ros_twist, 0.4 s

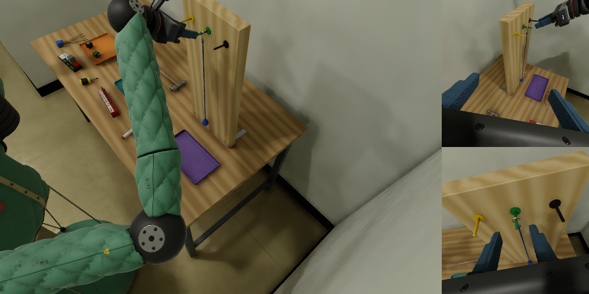R 682 414 1343, 64 53 -56, 64 -77 0, 44. L 379 682 1419, 78 -38 -50, -52 -83 -18, 110. Camera 710 -308 1843, 7 53 -85, 100 -8 3

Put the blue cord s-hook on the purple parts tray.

right_twist: {linear: {x: 0.005, y: 0.003, z: -0.001}, angular: {x: -0.01, y: 0.01, z: -0.01}}
right_gripper: {position: 0.044}
left_twist: {linear: {x: -0.002, y: -0.001, z: 0.001}, angular: {x: 0.00, y: 0.00, z: 0.00}}
left_gripper: {position: 0.110}
